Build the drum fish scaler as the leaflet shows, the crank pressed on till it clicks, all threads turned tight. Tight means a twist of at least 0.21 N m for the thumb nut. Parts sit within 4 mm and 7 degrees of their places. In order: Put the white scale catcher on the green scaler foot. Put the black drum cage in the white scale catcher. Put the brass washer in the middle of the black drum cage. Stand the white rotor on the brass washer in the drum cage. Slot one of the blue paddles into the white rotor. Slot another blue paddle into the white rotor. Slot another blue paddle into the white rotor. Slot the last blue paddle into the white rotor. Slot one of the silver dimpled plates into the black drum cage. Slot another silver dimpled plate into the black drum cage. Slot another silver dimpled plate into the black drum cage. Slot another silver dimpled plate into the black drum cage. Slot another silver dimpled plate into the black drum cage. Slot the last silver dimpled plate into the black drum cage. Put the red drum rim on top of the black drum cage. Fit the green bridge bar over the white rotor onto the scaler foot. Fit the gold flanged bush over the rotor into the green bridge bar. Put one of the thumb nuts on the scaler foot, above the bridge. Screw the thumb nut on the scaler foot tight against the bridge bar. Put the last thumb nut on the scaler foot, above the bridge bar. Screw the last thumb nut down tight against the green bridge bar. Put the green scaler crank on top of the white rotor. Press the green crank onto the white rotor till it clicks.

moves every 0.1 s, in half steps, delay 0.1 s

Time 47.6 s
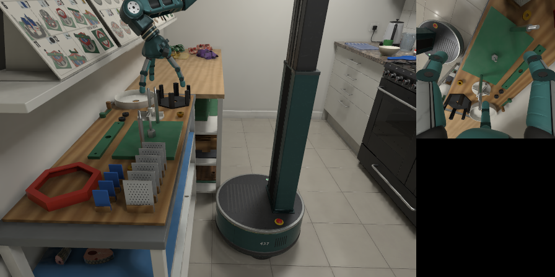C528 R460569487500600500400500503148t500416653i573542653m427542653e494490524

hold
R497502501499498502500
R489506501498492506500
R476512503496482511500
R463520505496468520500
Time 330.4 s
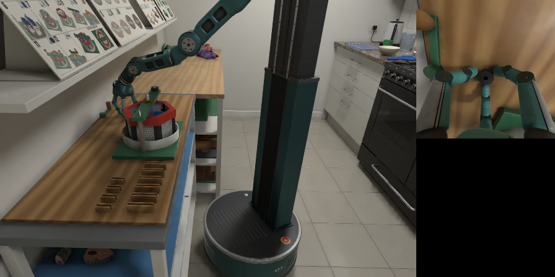C528 R406623547493600502594507468035t500474652i522513652m477513652e487541530

Rt500504500i496498500m503498500
Rt500504500i496498500m503498500
Rt500499500i501500500m504498500
Rt500503499i496497498m504498499
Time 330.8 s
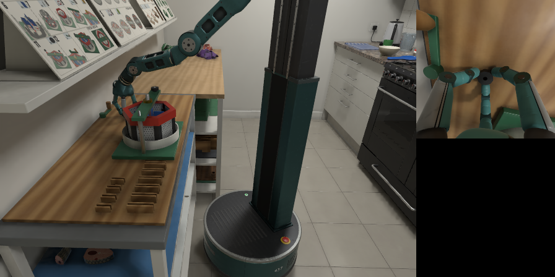C528 R406623547493600502594507468028t500478653i519511653m480512652e487541530

R500498498t500509496i488493494m511494495
R506486492500500502500t500513495i485491492m513492493
R512468482500498504500t500511495
R528454466500496506500i487492493
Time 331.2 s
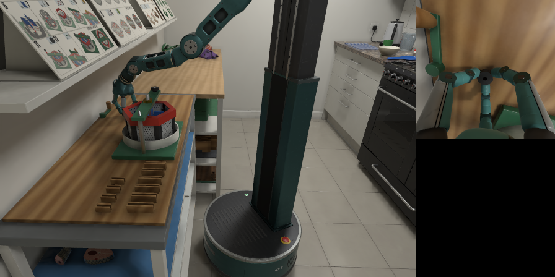C528 R407621546492600502594508468025t500479652i518510652m481511652e489543529

R539446451500496506500t500513494i484490492m515491492
R547440441500494508500t500515493i482489490m517490490
R547432435500494508500i481489490m518489490
R547430433500494508500
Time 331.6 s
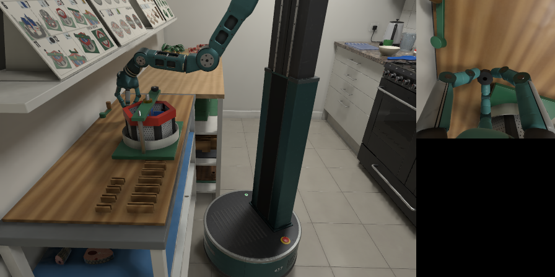C528 R415608535486599502595514472025t500479652i518510652m482510652e504554524

R547430431500492506500
R545434429500492504500
R543440429500492504500
R539448429500492504500
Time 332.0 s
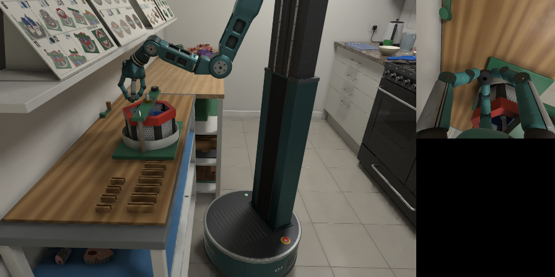C528 R425593520480598502595519477025t500479652i517510652m482510652e515560519

R535454428500492502500
R531460424500492498500
R529462418500490496500
R525464410500488496500
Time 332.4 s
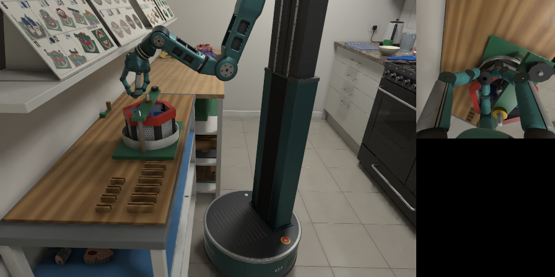C528 R434582502479598501597520484025t500479652i517510652m482510652e519561513

R523468406502488494500
R523474408502488492500t500512495i487491493m513492493
R523478408500486492500t500511495i488492494m511492494
R525484408500486492500i488492494m511492494
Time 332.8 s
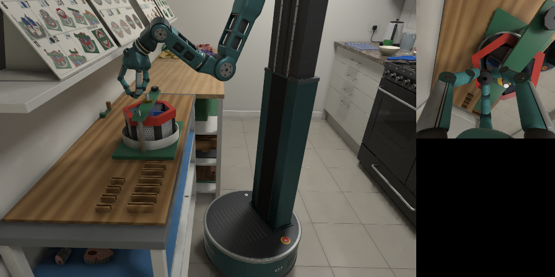C528 R438577484483599500598517492025t500479652i518510652m482511652e516559507

R527488406500486490500i488491494m512492494
R529494408502484490500i488491493m512492494
R531500412502486490500i488491493m512492494
R527506430500490492500i488491493m512492494
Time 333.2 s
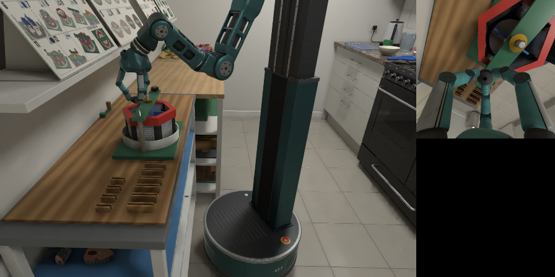C528 R444575464490599500599510503025t500479652i518510652m482511652e513556498

R519506452498492496500i488491494m512492494
R510504476i488491494m512492494
Ri488491494m512492494
R500500500i488491493m512492494
